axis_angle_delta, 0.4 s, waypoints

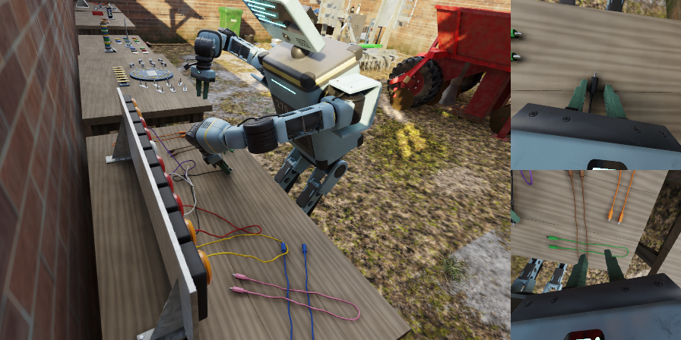R 380 -323 226, 8 2 -100, 42 -91 2, 32. L 387 -5 16, -56 10 -83, 18 98 0, 32. Base. Camera 786 871 686, -43 -70 -57, -88 47 9

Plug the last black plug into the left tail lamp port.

right position: 0.0 0.0 0.0
left position: 0.0 -0.1 -0.3; rotation: -0.15 -0.99 0.05 0.1; gripper: 0.0
base: 0.0 0.0 0.0
